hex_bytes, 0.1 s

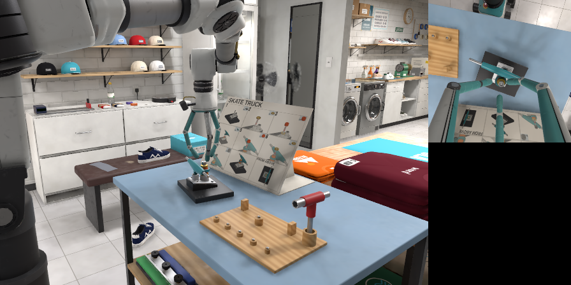R -30 313 1030, 1 100 1, -27 0 96, 40, tips 0 -27 200, 23 13 200, -23 13 200. Base. Camera 437, 0 25 97, 100 0 0

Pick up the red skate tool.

7CA71A7AC7E67316239A78007B98008408288017C6828801800800800
